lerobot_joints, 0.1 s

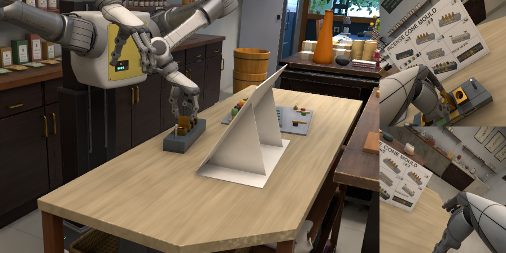R joints 92 103 -74 98 -81 67 -162, 561 -451 1144, 0 0 -100, 100 0 0, 104, tips 9 -10 133, 25 112 135, 6 113 135, -11 113 131. L joints 113 14 -99 114 75 -85 144, 510 -146 930, -1 0 -100, -94 -34 1, 18, tips 15 -27 134, 17 -73 135, 7 -48 68, -11 -47 60. Torso joints 650. Base. Camera 1300 -1254 1337, -54 78 -31, 81 58 4
{"right_j1.pos": 91.7, "right_j2.pos": 102.9, "right_j3.pos": -74.4, "right_j4.pos": 98.1, "right_j5.pos": -81.3, "right_j6.pos": 67.1, "right_j7.pos": -162.0, "right_grip.pos": 100, "right_thumb_x.pos": 8.8, "right_thumb_y.pos": -10.0, "right_thumb_z.pos": 133.1, "right_index_x.pos": 24.9, "right_index_y.pos": 112.3, "right_index_z.pos": 134.9, "right_middle_x.pos": 6.5, "right_middle_y.pos": 112.7, "right_middle_z.pos": 135.3, "right_ring_x.pos": -11.4, "right_ring_y.pos": 113.1, "right_ring_z.pos": 131.3, "left_j1.pos": 113.3, "left_j2.pos": 14.4, "left_j3.pos": -98.9, "left_j4.pos": 113.6, "left_j5.pos": 75.3, "left_j6.pos": -84.7, "left_j7.pos": 143.9, "left_grip.pos": 17, "left_thumb_x.pos": 14.7, "left_thumb_y.pos": -27.0, "left_thumb_z.pos": 134.0, "left_index_x.pos": 17.0, "left_index_y.pos": -73.4, "left_index_z.pos": 135.4, "left_middle_x.pos": 6.8, "left_middle_y.pos": -48.2, "left_middle_z.pos": 68.1, "left_ring_x.pos": -10.8, "left_ring_y.pos": -47.0, "left_ring_z.pos": 60.0, "t1.pos": 649.7, "forward.pos": 0.0, "left.pos": 0.0, "turn_left.pos": 0.0}

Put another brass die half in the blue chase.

{"right_j1.pos": 91.7, "right_j2.pos": 102.9, "right_j3.pos": -74.4, "right_j4.pos": 98.1, "right_j5.pos": -81.3, "right_j6.pos": 67.1, "right_j7.pos": -162.0, "right_grip.pos": 100, "right_thumb_x.pos": 8.8, "right_thumb_y.pos": -9.9, "right_thumb_z.pos": 133.1, "right_index_x.pos": 24.9, "right_index_y.pos": 112.2, "right_index_z.pos": 134.9, "right_middle_x.pos": 6.5, "right_middle_y.pos": 112.7, "right_middle_z.pos": 135.4, "right_ring_x.pos": -11.4, "right_ring_y.pos": 113.0, "right_ring_z.pos": 131.4, "left_j1.pos": 112.9, "left_j2.pos": 14.1, "left_j3.pos": -99.3, "left_j4.pos": 113.6, "left_j5.pos": 74.8, "left_j6.pos": -84.6, "left_j7.pos": 144.3, "left_grip.pos": 2, "left_thumb_x.pos": 16.7, "left_thumb_y.pos": -44.8, "left_thumb_z.pos": 129.1, "left_index_x.pos": 18.5, "left_index_y.pos": -55.3, "left_index_z.pos": 129.6, "left_middle_x.pos": 6.8, "left_middle_y.pos": -48.3, "left_middle_z.pos": 68.1, "left_ring_x.pos": -10.8, "left_ring_y.pos": -47.1, "left_ring_z.pos": 60.0, "t1.pos": 649.8, "forward.pos": 0.0, "left.pos": 0.0, "turn_left.pos": 0.0}
